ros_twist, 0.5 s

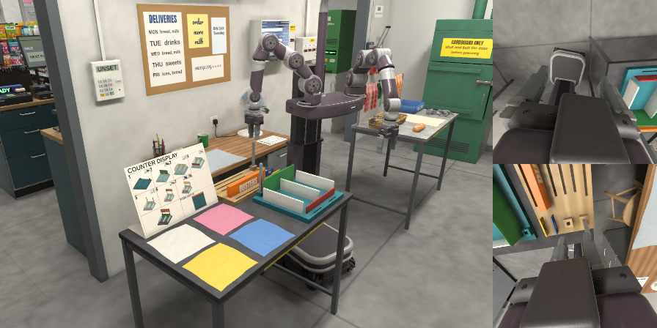R -56 -473 239, 0 -1 -100, -96 -27 0, 30. L 457 -25 224, 0 0 -100, 0 -100 0, 94. Base. Camera 1468 -1557 832, -77 52 -37, 56 83 -1

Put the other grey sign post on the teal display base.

right_twist: {linear: {x: -0.062, y: 0.036, z: -0.041}, angular: {x: 0.00, y: 0.00, z: 0.00}}
right_gripper: {position: 0.030}
left_twist: {linear: {x: -0.001, y: 0.000, z: 0.000}, angular: {x: 0.00, y: 0.00, z: 0.00}}
left_gripper: {position: 0.094}
cmd_vel: {linear: {x: 0.000, y: 0.000}, angular: {z: 0.000}}
